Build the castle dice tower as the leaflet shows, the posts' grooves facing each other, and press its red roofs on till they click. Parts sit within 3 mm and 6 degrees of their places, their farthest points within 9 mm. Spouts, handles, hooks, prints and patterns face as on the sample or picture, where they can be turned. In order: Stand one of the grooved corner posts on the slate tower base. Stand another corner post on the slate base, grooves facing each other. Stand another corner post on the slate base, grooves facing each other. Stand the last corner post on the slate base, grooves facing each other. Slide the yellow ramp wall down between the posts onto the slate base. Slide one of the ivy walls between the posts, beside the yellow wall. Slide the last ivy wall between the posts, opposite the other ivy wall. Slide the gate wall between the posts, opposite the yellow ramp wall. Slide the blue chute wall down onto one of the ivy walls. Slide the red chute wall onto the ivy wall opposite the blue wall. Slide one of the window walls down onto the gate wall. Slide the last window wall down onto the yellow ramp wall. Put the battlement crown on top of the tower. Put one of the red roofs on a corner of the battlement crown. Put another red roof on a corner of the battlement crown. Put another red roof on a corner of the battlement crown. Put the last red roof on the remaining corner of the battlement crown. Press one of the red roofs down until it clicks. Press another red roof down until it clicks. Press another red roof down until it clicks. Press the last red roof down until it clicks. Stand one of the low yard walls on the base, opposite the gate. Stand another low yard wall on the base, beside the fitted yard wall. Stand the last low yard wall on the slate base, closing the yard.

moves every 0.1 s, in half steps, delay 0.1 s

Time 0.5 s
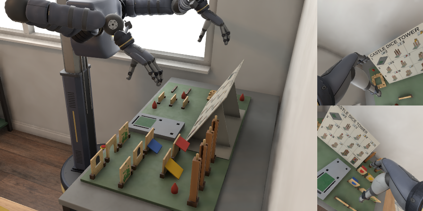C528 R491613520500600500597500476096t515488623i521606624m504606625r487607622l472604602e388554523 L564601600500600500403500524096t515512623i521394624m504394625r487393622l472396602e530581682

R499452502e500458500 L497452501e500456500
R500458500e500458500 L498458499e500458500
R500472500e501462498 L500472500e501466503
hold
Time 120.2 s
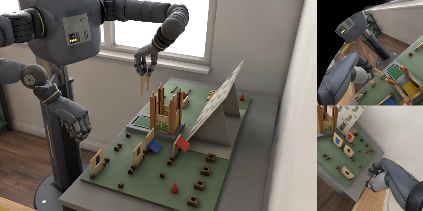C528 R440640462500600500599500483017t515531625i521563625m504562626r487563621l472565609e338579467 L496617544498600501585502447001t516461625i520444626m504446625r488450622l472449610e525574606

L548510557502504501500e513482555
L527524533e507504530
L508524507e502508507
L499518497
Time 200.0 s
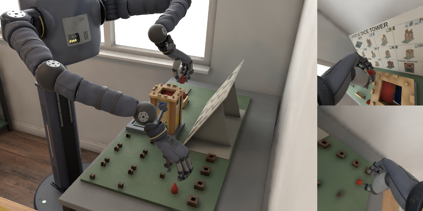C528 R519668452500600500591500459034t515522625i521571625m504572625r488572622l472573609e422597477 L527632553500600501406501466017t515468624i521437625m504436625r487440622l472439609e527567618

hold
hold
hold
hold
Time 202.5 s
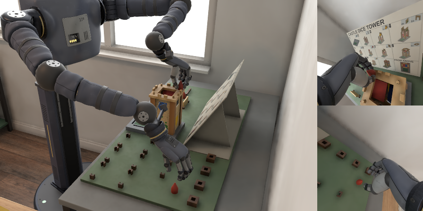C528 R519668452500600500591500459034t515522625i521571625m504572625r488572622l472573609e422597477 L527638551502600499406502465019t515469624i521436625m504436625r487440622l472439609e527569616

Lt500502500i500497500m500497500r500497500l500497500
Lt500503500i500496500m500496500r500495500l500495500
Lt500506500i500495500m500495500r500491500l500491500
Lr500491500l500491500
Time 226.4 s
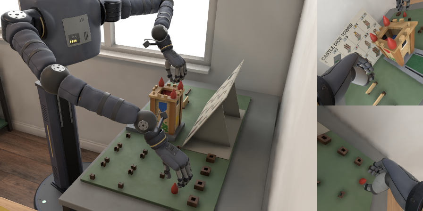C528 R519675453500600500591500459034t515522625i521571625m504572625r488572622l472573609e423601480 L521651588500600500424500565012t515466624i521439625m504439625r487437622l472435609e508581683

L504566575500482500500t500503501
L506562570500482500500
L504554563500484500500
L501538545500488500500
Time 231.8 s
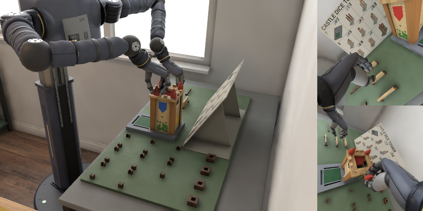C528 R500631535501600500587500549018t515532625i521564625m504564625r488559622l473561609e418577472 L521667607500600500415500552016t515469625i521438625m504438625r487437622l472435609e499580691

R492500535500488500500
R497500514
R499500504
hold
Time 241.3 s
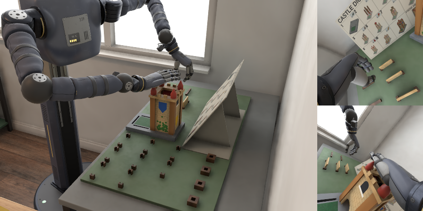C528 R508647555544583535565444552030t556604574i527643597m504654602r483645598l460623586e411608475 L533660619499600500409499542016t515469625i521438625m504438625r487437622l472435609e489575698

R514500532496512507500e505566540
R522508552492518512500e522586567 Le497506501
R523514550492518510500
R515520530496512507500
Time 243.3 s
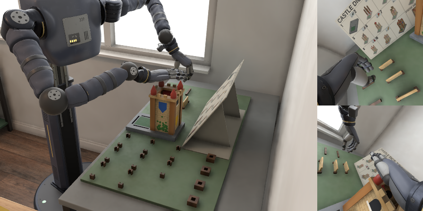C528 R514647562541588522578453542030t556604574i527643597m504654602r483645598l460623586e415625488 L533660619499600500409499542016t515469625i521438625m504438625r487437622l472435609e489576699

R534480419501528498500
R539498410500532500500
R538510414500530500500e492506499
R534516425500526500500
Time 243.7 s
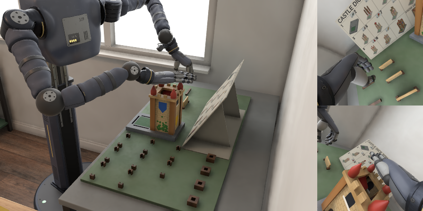C528 R522645543545588513585453524030t556604574i527643597m504654602r483645598l460623586e413626487 L533660619499600500409499542016t515469625i521438625m504438625r487437622l472435609e489576699

R524522449498518499500
R511528474498510499500
R503524491
R501520498
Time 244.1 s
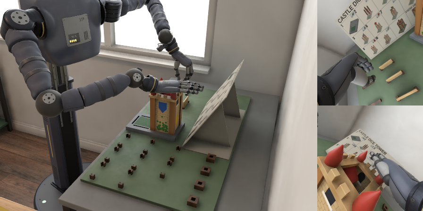C528 R526651536546588508587453516030t556604574i527643597m504654602r483645598l460623586e412628489 L533660619499600500409499542016t515469625i521438625m504438625r487437622l472435609e489576699

R499518502
R497522501
R498528499
R499532497
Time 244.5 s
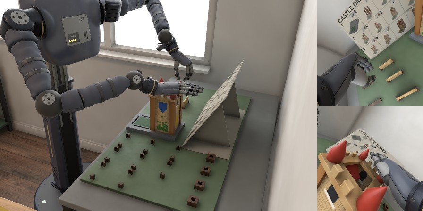C528 R526652536547588508586453517030t556604574i527643597m504654602r483645598l460623586e412629490 L533660619500600500409500542016t515469625i521438625m504438625r487437622l472435609e489576699

R499532497
hold
hold
R501520496
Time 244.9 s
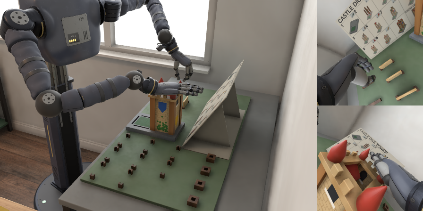C528 R525652536546588508587453517030t556604574i527643597m504654602r483645598l460623586e412629490 L533660619500600500409500542016t515469625i521438625m504438625r487437622l472435609e489576699

R501508498
R501492498
R502476505503502497500
R514468532503508497500
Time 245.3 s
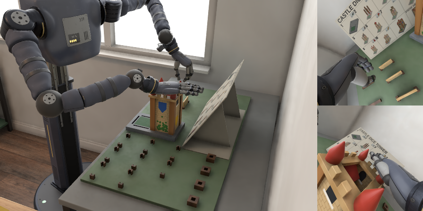C528 R526649536546589508587454516030t556604574i527643597m504654602r483645598l460623586e413628489 L533660619499600500409499542016t515469625i521438625m504438625r487437622l472435609e489576699

R525474563501512498500
R532490574498514499500e548520569
R533506571500516500500e541518571
R523518550500512500500e525518557
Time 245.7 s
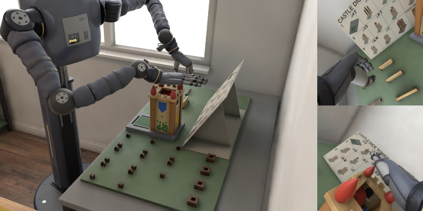C528 R533647552547588503588453505030t556604574i527643597m504654602r483645598l460623586e422633504 L533660619499600500409499542016t515469625i521438625m504438625r487437622l472435609e489576699

R512524527
R503522510
R499520502
R498518499
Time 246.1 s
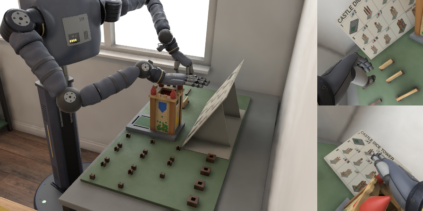C528 R534651554547588503588453504030t556604574i527643597m504654602r483645598l460623586e423635509 L533660619499600500409499542016t515469625i521438625m504438625r487437622l472435609e489576699

R500522500500502500500
R501528498
R499532497
hold
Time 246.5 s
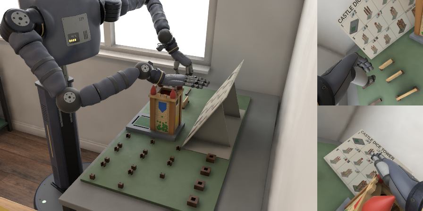C528 R534652555547588503588453504030t556604574i527643597m504654602r483645598l460623586e423635509 L533660619500600500409500542016t515469625i521438625m504438625r487437622l472435609e489576699

hold
hold
R501520498
R501508498
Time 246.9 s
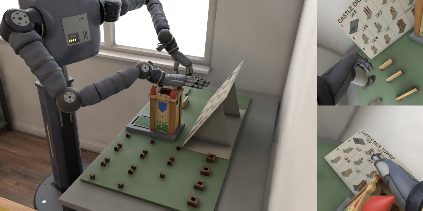C528 R533652555546589502589454504030t556604574i527643597m504654602r483645598l460623586e423635509 L533660619500600500409500542016t515469625i521438625m504438625r487437622l472435609e489576699

R501494496
R501478498
R498464499
R497456501
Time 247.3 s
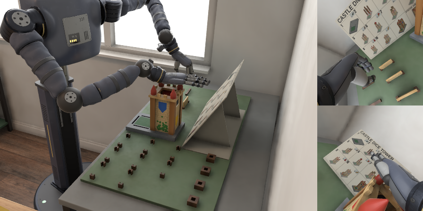C528 R534646554547588502588453504030t556604574i527643597m504654602r483645598l460623586e424634509 L533660619499600500409499542016t515469625i521438625m504438625r487437622l472435609e489576699

R498462499e510482489
R500472500
R501486498
hold
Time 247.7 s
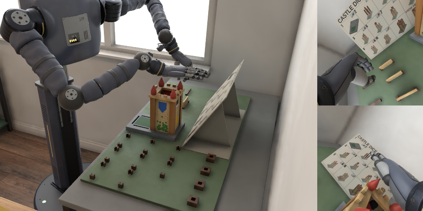C528 R534641554547588502588453504030t556604574i527643597m504654602r483645598l460623586e426631507 L533660619499600500409499542016t515469625i521438625m504438625r487437622l472435609e489576699

hold
hold
hold
L501500498501502498500
L500498494
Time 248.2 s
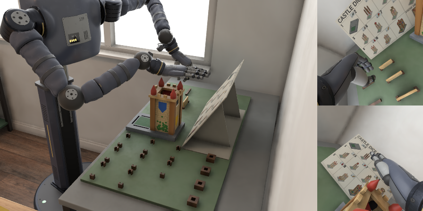C528 R534641554547588502588453504030t556604574i527643597m504654602r483645598l460623586e426631507 L533660619500600500409500543016t515469625i521438625m504438625r487437622l472435609e489576699

R500500500 L499496489503504499500
L500496483503508497500
Re501500498 L499494478503510497500e519496488
L500494475505512498500e522496484
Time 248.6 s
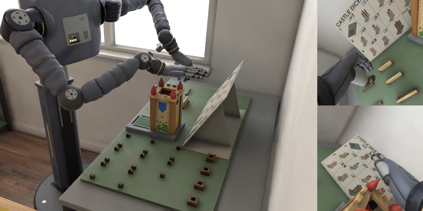C528 R534641554547588502588453504030t556604574i527643597m504654602r483645598l460623586e426631507 L533659615502600503412500548016t515469625i521438625m504438625r487437622l472435609e492576697

L498496470505514498500e523504483
L495494465504516495500e524506481
L491494459504516495500e527508477
L488494454503516497500
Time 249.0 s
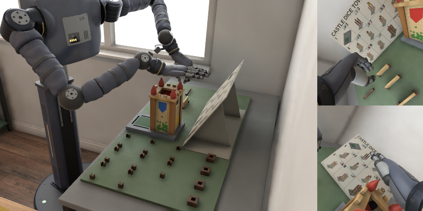C528 R534641554547588502588453504030t556604574i527643597m504654602r483645598l460623586e426631507 L533658608505600506418501557016t515469625i521438625m504438625r487437622l472435609e498577693

L483496450501518498500
L480498449501518498500e526522475
L476498447499518497500e524526474
Re503502499 L474498447496516501500e518540479
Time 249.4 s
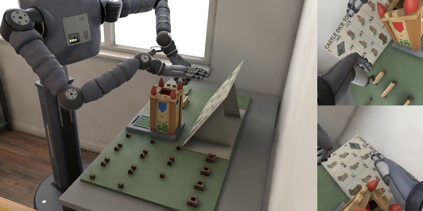C528 R534642554547588502588453504030t556604574i527643597m504654602r483645598l460623586e426632507 L529657596508600505427502568016t515469625i521438625m504438625r487437622l472435609e504582687

L473498450496514501500e511548480
L466500446495514502500e509562480
L463500443492514504500e504572482
L468498453490508503500e494572487
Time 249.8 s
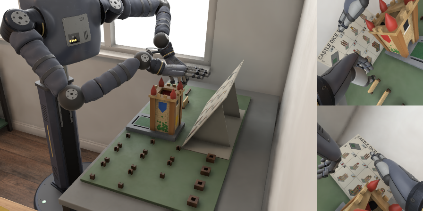C528 R534641554547588502588453504030t556604574i527643597m504654602r483645598l460623586e426631507 L522657585506600500434504575016t515469625i521438625m504438625r487437622l472435609e506592683

L475496468490504503500e487558495
L481496481492500504500e481554500
L486498491492498504500e473552504
L492500499494494504500e468552508
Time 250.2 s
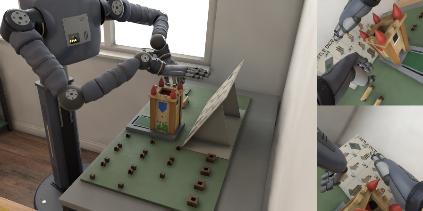C528 R534641554547588502588453504030t556604574i527643597m504654602r483645598l460623586e426631507 L518656581504600495434506575016t515469625i521438625m504438625r487437622l472435609e502605683

L497500508497492503500e463550510
L500502517497490503500e458544513
L504504527497488503500e452538517
L507504534499486502500e451534519
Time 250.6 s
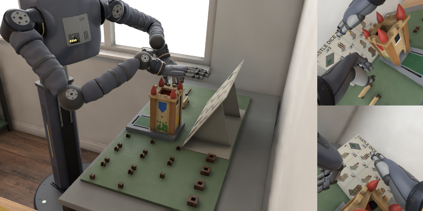C528 R534641554547588502588453504030t556604574i527643597m504654602r483645598l460623586e426631507 L518657584501600492428506569016t515469625i521438625m504438625r487437622l472435609e492614686

L510506539501486503500e452528517
L510506544504486501500e452522517
L510506546506486502500e456516519
L508506545506486502500e460510518
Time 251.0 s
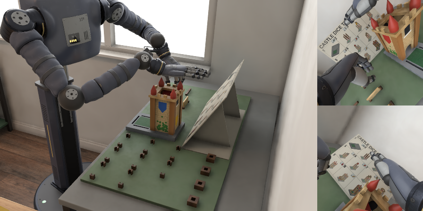C528 R534641554547588502588453504030t556604574i527643597m504654602r483645598l460623586e426631507 L520658594500600494421504561016t515469625i521438625m504438625r487437622l472435609e481619690

L508508545506488500500e461506516
L507506541506490500500e465504515
L505504535504490501500e473502512
L503502528504492499500e477502511
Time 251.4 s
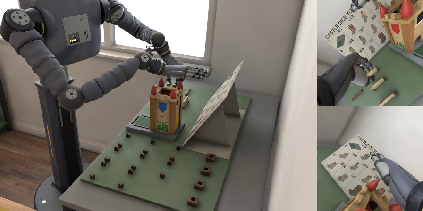C528 R534641554547588502588453504030t556604574i527643597m504654602r483645598l460623586e426631507 L522659603500600498416501554016t515469625i521438625m504438625r487437622l472435609e473620693

L503502522504496499500e483500507
L502502513502498501500
L500500506502498501500
hold
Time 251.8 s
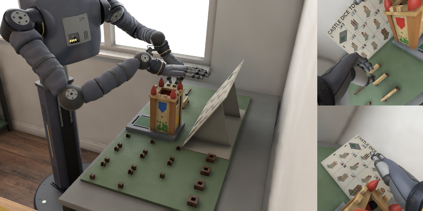C528 R534641554547588502588453504030t556604574i527643597m504654602r483645598l460623586e426631507 L522659607500600500415500552016t515469625i521438625m504438625r487437622l472435609e471620694

hold
hold
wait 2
L496500501
L495500502
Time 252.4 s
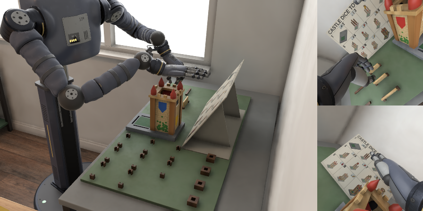C528 R534641554547588502588453504030t556604574i527643597m504654602r483645598l460623586e426631507 L522659607500600500415500552016t515469625i521438625m504438625r487437622l472435609e471620694

hold
hold
hold
R490500486499500502500 L500514500
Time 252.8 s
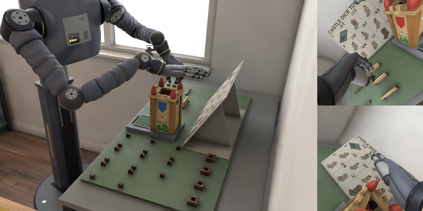C528 R534641554547588502588453504030t556604574i527643597m504654602r483645598l460623586e426631507 L521659607500600500415500552016t515469625i521438625m504438625r487437622l472435609e470620695

R478498471499502504500 L500534500
R463498453500504506500 L499554497
R451498441501504509500 L499564497
R444498430501504511500 L500552500498500499500
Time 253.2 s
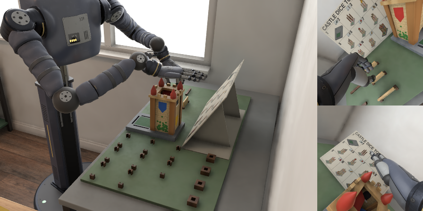C528 R526641545543590501590457502030t556604574i527643597m504654602r483645598l460623586e420631499 L521670607500600500415500552016t515469625i521438625m504438625r487437622l472435609e467624693

R439498424500504513500 L500534500
R437498424499504515500 L498516499
R438498422500506513500e446480443 L500504500
R438498422500506513500
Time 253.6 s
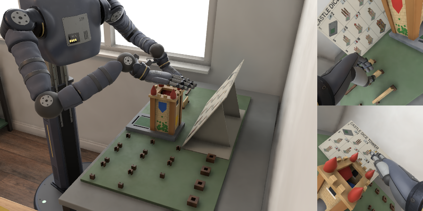C528 R512641527534594499594466498030t556604574i527643597m504654602r483645598l460623586e408629487 L521675607500600499415500552016t515469625i521438625m504438625r487437622l472435609e465626693

R438498422502506513500
R438500422502506513500
R438500422500506513500
R438498422500504513500
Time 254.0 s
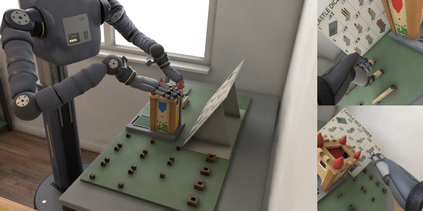C528 R496641507524597498597476493030t556604574i527643597m504654602r483645598l460623586e394624477 L521675607500600499415500552016t515469625i521438625m504438625r487437622l472435609e465626693

R438498422502504513500
R438498422502506513500
R438498422502506513500
R438498422502506513500e437460474
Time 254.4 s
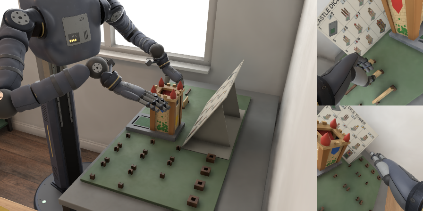C528 R482640490515599499598485489030t556604574i527643597m504654602r483645598l460623586e379618470 L521675607500600499415500552016t515469625i521438625m504438625r487437622l472435609e465626693

R438498422502506513500
R438498422502504513500
R440498422502504513500
R448498431501506511500
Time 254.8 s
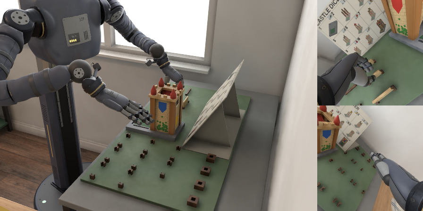C528 R469640472505600500599495485030t556604574i527643597m504654602r483645598l460623586e366609466 L521675607500600499415500552016t515469625i521438625m504438625r487437622l472435609e465626693

R454500442501504509500
R466500457502502507500
R478498471501502504500
R488500485
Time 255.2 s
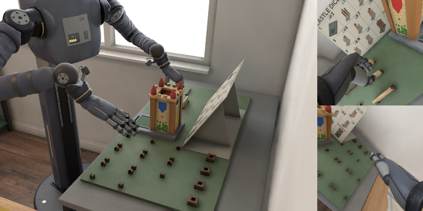C528 R462640464501600500599499483030t556604574i527643597m504654602r483645598l460623586e359605465 L521675607500600500415500552016t515469625i521438625m504438625r487437622l472435609e465626693

hold
hold
hold
L500514500
L500526500
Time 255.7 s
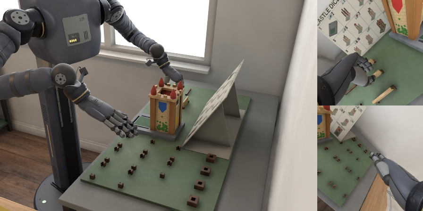C528 R462640464501600500599499483030t556604574i527643597m504654602r483645598l460623586e359605465 L522676607500600500415500552016t515469625i521438625m504438625r487437622l472435609e464626692

L500528500
L499524502
L497514501
hold
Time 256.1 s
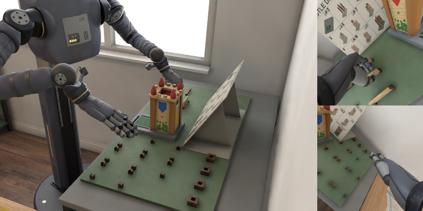C528 R462640464501600500599499483030t556604574i527643597m504654602r483645598l460623586e359605465 L521681607500600499415500552016t515469625i521438625m504438625r487437622l472435609e463628692

L500502500
Lt500495500i500503500m500504500r500505500l500505500
Lt500494500i500504500m500505500
Li500504500m500505500r500506500l501506500
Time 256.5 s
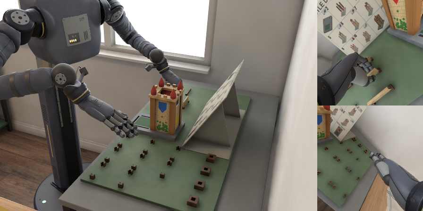C528 R462640464501600500599499483030t556604574i527643597m504654602r483645598l460623586e359605465 L521681607500600500415500552012t515466625i521439625m504440625r487440622l472437609e462628691

L500498500t500495500i500505500m500505500r500506500l501506500
Lt500495500i500505500m500505500r500506500l500505500
Lt500498500i500501500m500505500r500505500l500505500
Lt500496498i500502499m500501499r500504500l500504500
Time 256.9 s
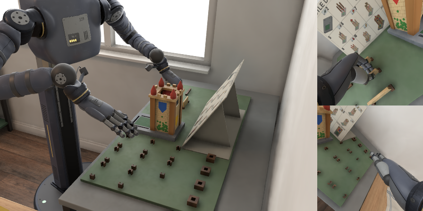C528 R462640464501600500599499483030t556604574i527643597m504654602r483645598l460623586e359605465 L521681607500600499415500552003t515463625i521443626m504445626r487447622l472444609e463628691

Lt501490496i500505498
Lt501485494i499508497m500502498
Lt501484494i499508497m500503498r501502499
Lt501486495
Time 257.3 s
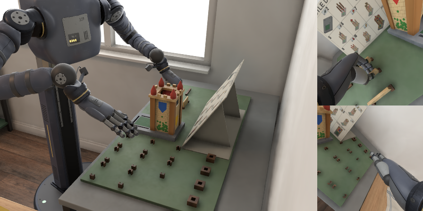C528 R462640464501600500599499483030t556604574i527643597m504654602r483645598l460623586e359605465 L521681607500600500415500552002t515461624i521443625m504445625r487449623l473448609e463628691

Li500509497r501503498
hold
hold
L500484500
